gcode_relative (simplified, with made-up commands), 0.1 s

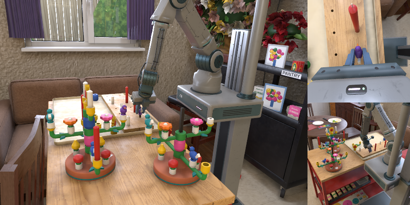R 413 -28 60, 3 -47 -88, -100 -5 -1, 22. Base. Camera 741 1062 493, -33 -89 -32, -94 33 4

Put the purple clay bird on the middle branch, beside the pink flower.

G91 G1 X-2.3 Y4.8 Z17.0 A0.0 B0.0 C-3.2 S0.3
